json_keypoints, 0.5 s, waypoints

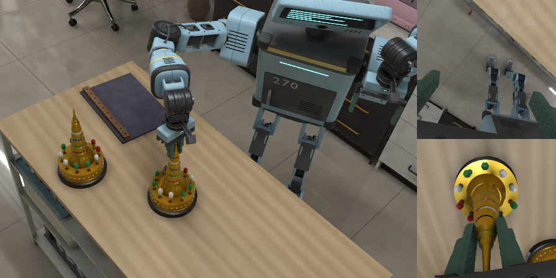R 574 -291 233, 0 0 -100, 90 -44 0, 24. L 363 233 427, 0 0 -100, 0 -100 0, 110. Base. Camera 1525 57 1356, -67 -17 -72, -34 94 9
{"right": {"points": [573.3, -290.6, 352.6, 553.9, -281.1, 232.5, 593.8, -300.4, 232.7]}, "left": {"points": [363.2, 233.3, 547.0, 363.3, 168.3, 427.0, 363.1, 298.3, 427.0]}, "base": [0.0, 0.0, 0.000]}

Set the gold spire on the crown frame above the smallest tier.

{"right": {"points": [574.0, -289.6, 351.5, 574.9, -278.9, 231.5, 575.3, -299.4, 231.5]}, "left": {"points": [363.7, 233.6, 547.3, 363.9, 168.5, 427.3, 363.7, 298.5, 427.3]}, "base": [0.1, 0.0, 0.000]}
